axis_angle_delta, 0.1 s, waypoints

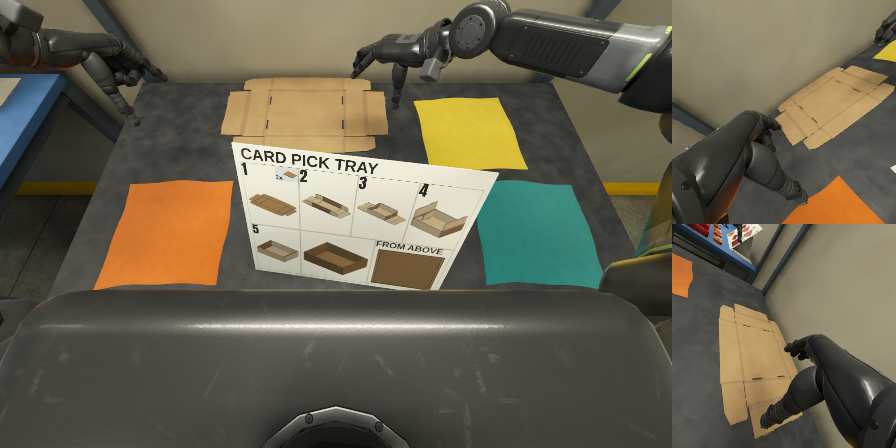R 562 -89 184, 15 21 -97, 56 79 26, 96, tips 15 -12 123, 21 106 124, 4 106 125, -13 107 122, -28 104 102. L 464 361 242, -2 -25 -97, -98 19 -3, 71, tips 15 12 123, 15 -105 124, 6 -44 75, -10 -40 66, -21 -39 60. Base. Head 0 66. Camera 60 2 574, 39 0 -92, 0 -100 0

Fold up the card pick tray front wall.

right position: -0.1 0.0 0.0; rotation: -0.43 -0.90 0.10 0.2; thumb: 0.0 0.0 0.0; index: 0.0 0.0 0.0; middle: 0.0 0.0 0.0; ring: 0.0 0.0 0.0; little: 0.0 0.0 0.0
left position: 4.1 -5.7 -5.3; rotation: 0.35 -0.11 -0.93 10.3; gripper: 7.2; thumb: 0.0 0.0 0.0; index: -0.1 -0.1 0.0; middle: 0.0 0.0 0.0; ring: 0.0 0.0 0.0; little: 0.0 0.0 0.0
base: 0.0 0.0 0.0
head: 0.3 -0.5
